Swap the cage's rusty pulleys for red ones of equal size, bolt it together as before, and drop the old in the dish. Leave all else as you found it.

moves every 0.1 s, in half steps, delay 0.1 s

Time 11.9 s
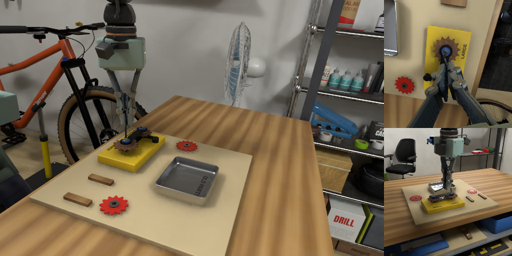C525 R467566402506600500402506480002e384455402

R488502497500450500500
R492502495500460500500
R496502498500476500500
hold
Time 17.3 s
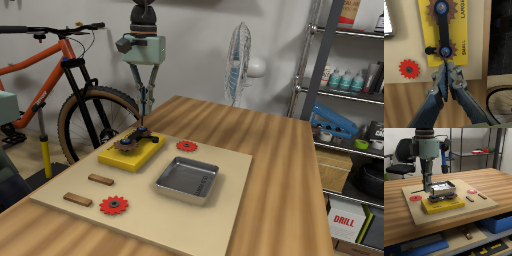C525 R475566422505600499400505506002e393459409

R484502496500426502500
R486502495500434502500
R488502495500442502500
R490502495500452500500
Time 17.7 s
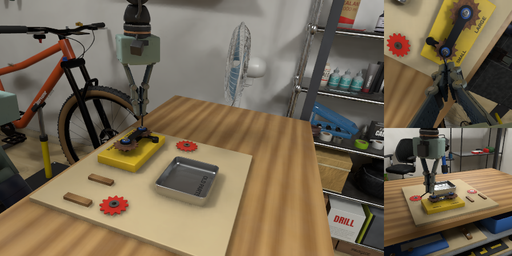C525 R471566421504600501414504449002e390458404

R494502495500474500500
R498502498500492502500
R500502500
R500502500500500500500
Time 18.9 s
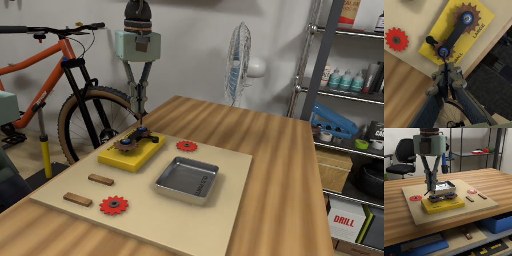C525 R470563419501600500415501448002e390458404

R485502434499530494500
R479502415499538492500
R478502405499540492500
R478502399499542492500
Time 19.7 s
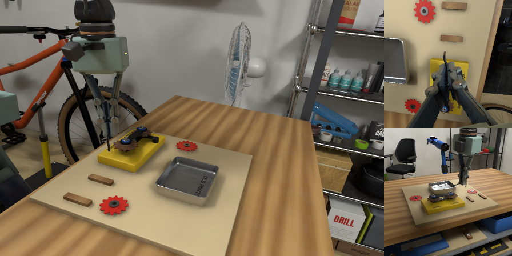C525 R461565379511599496401512506002e378454398

R481542414501536492500
R486540426501530492500
R487532446501522494500
R491520467500514496500
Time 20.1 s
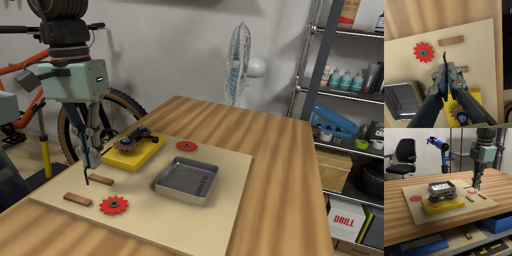C525 R458574362516599495406516529002e379455393

R495508485
hold
hold
hold
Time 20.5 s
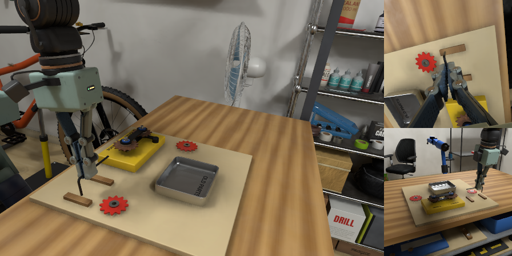C525 R458575361516598494407517532002e380455392

R500512500
R500522500
R496520502502500502500
R492512503502500504500
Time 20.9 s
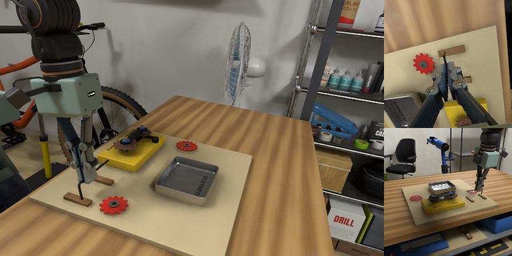C525 R457578361516599495407517532002e381456391

R485510505503500506500
R481512506503500508500
R481516506505500511500
R483518506505502511500
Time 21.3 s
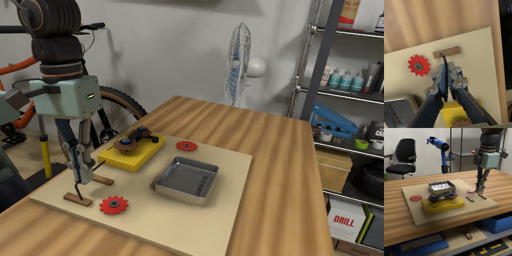C525 R455579362513599495406513532002e381456391

R486520503505502511500
R490520503503500508500
R494520501503500508500
R494516501503500508500
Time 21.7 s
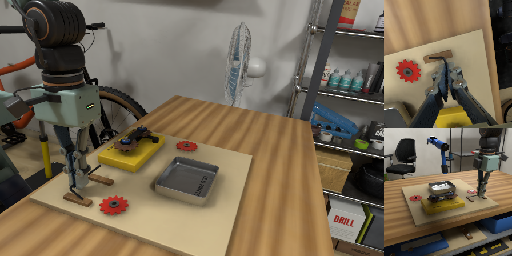C525 R452583362505600498406505533002e385459389

R494518501503500508500
R496520502503500506500
hold
R500506500502500502500
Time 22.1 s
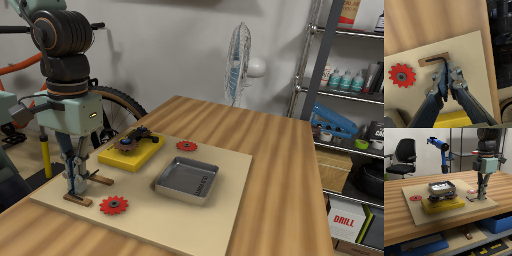C525 R451586363500600500405501533003e387460388

hold
hold
R500500500500500500510
R500500500500500500508
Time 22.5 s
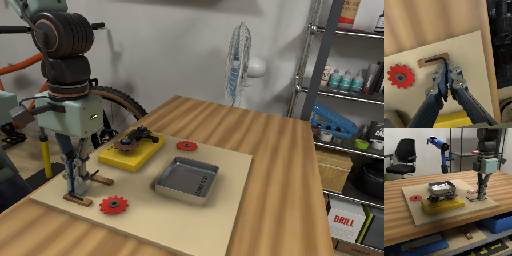C525 R451586363500600500405500533003e388461388

hold
R500498500
R500484500500502500500
R502468502500508500500
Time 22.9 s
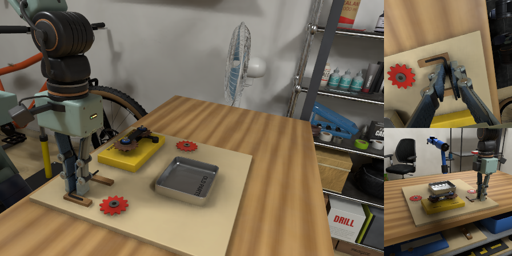C525 R451585363500600500406500533014e387460388

R505468509500532500500
R508476515500558500506
R510482521500578500500
R510484523500590500500e508496535
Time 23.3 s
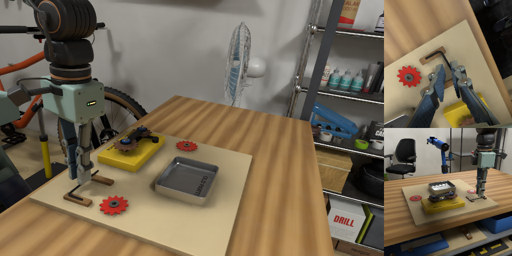C525 R453579366500600500426500567020e386458393

R512486523500596500500
R513486526500596500500
R513486526500598500500
R513486526500598500500
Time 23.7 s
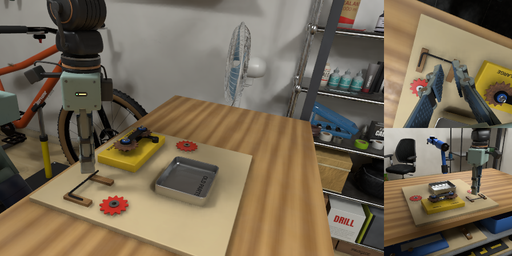C525 R455576370500600500481500598020e388458398

R512486523500596500500
R512486523500598498500
R511486525500598498500
R511486525502596500500
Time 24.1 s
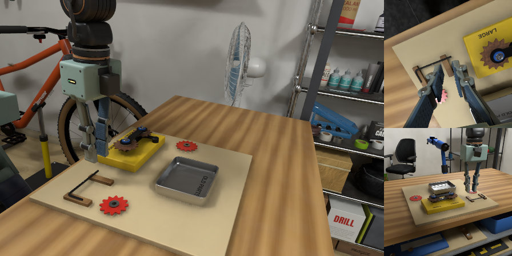C525 R458573376500600500552500585020e389457404

R514486524502596500500
R513488526500598500500
R511490525500596500500
R511492525500596500500
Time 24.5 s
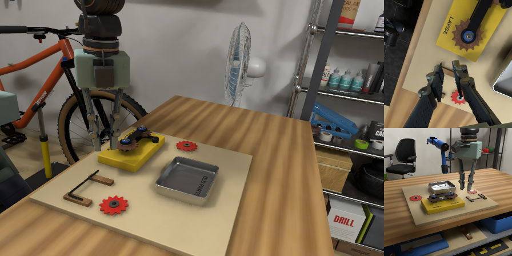C525 R461570382500600500596500528020e389457410

R514494524500598500500
R513498526500598500500
R511500525500598500500
R512500523500596500500
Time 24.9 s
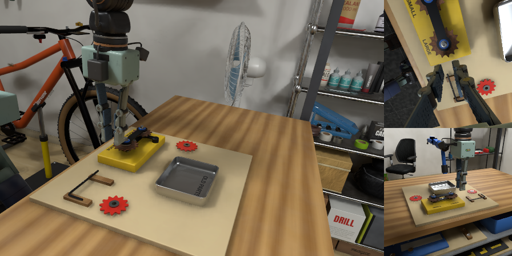C525 R464569388500600500585500447020e392459417

R512498523500596500500
R512498523500596500500e510510537
R513498526500598498500
R511500525500592498500
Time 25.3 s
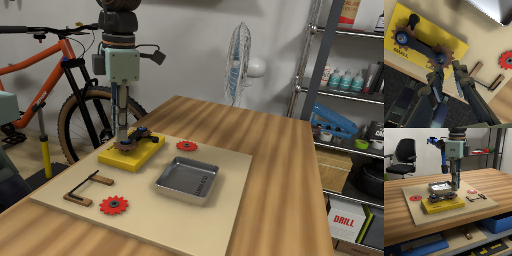C525 R466569392500600500536500407020e393460423

R508500519500574500500
R507500513500552500500
R503500506500528500500
hold
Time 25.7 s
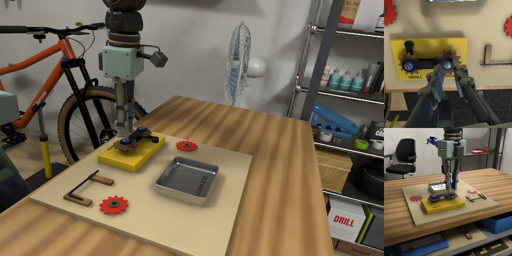C525 R468569396500600500487500401020e395462429

hold
hold
R502510500500496500491
R502518498500494500500
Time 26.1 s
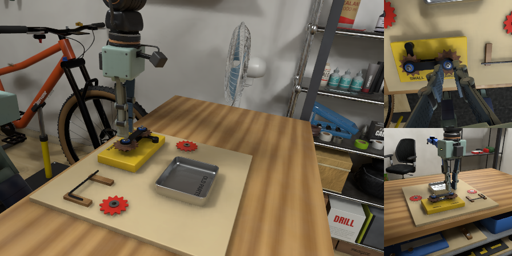C525 R468569396500600500486500401020e395462429

R500520498
R500516500500498500500
R500510500
hold
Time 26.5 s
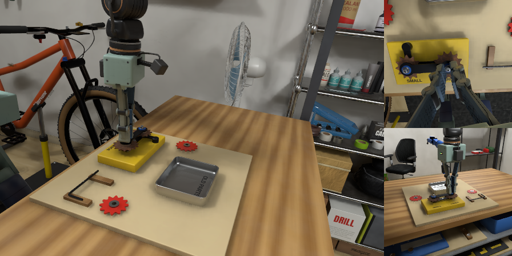C525 R468572396500600500489500401011e397463429

R500502500500500500495
R500502500500500500495
R500502500500500500495
hold
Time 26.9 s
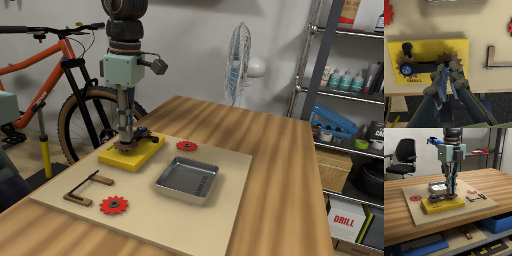C525 R468572396500600500489500401007e397463429

hold
hold
hold
hold
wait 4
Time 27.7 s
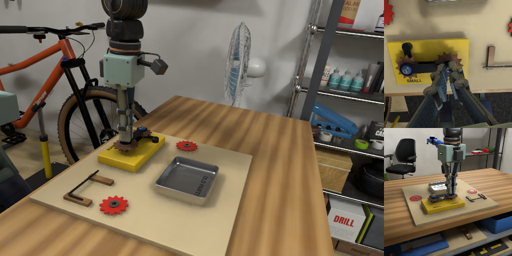C525 R468572396500600500489500401006e397463429

hold
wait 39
R500504500500476500500
R500504500500446500500
R500504500500416500500
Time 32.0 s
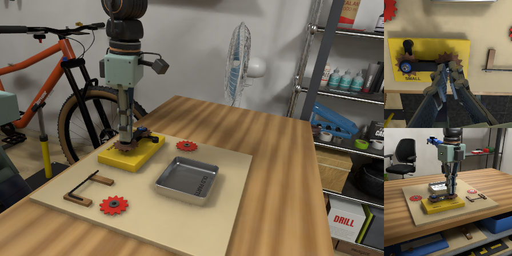C525 R468572396500600500502500400006e396463428

R500504500500394500500
R500504500500384500500
R500504500498380500500
R500504498498380500500
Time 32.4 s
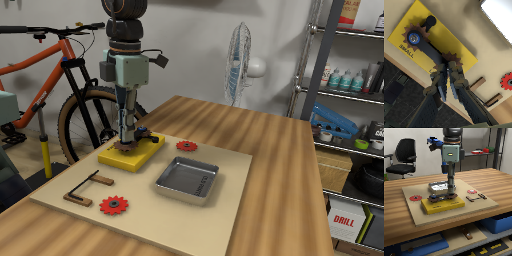C525 R468572396500600500580500440006e395461421

R500504498500382502500
R500504498500382502500
R500504498500382500500
R500504498500380500500
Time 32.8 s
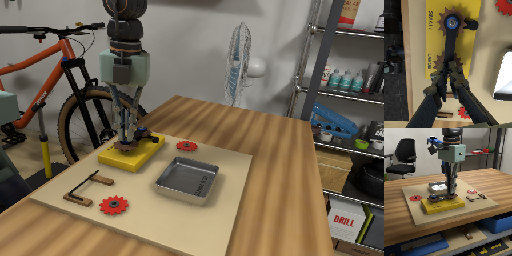C525 R468572396500600500599500514006e394460417

R500504498500380500500
R500504498500380500500
R500504498500382500500
R500504498500382502500
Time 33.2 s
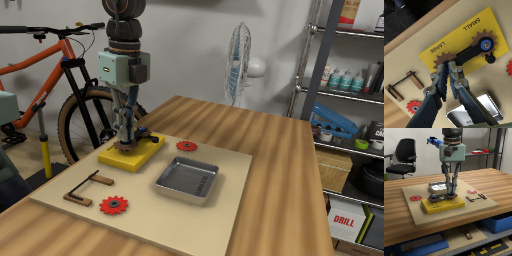C525 R468572396500600500551500586006e393459411

R500504498500382502500
R500504500500382500500
R500504500500382500500
R500504500500380500500
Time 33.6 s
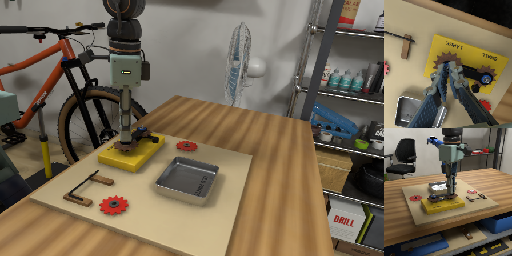C525 R468572396500600500465500594006e392459406

R500504500500380500500
R500504500500380500500
R500504500500382500500
R500504500500380500500
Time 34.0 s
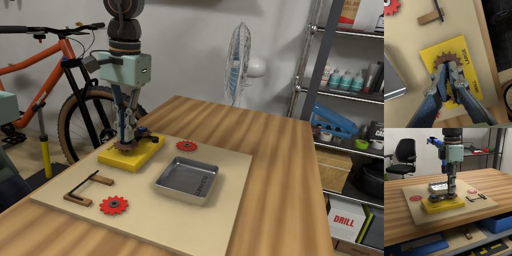C525 R468572396500600500405500531006e391459400

R500504500500382500500
R500504500500382502500e500504482
R498504500500382502500
R498504500500380500500
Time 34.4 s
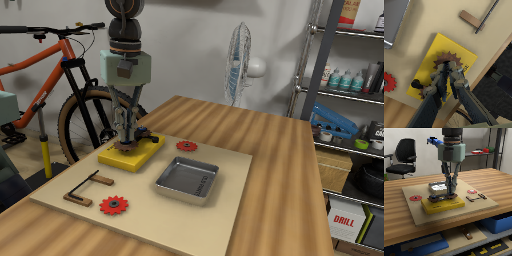C525 R468572396500600500417500445006e391460396

R498504500500384500500
R498504500500406500500
R498504500500432500500
R498504500500462500500
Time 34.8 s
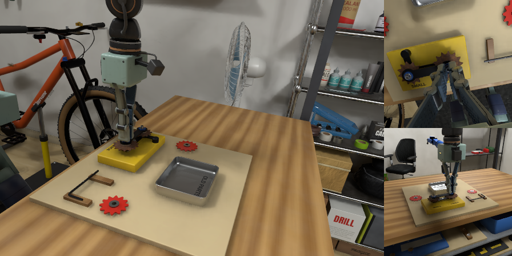C525 R468572396500600500478500402006e390461390

hold
hold
R498500500500524502507
R500498500500554502500
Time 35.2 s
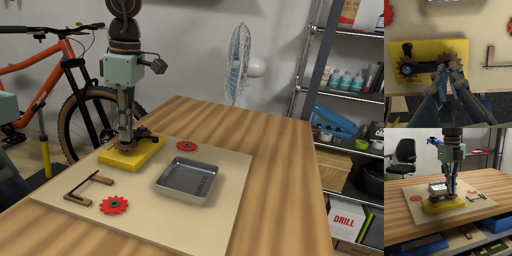C525 R468572396500600500487500401006e390461389

R500498500500584500500
R500500500500606500500
R500500500500616500500
R502500500500616500500
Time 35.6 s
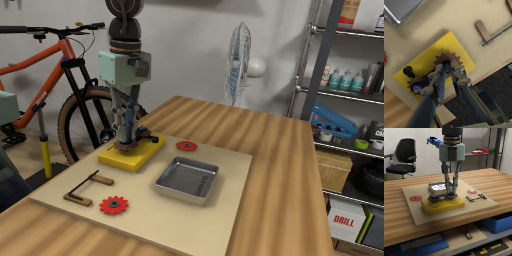C525 R468572396499600500427500432014e391460393

R500500500500618500500
R500500500498618500500
R500500500498616500500
R500500500500616500500
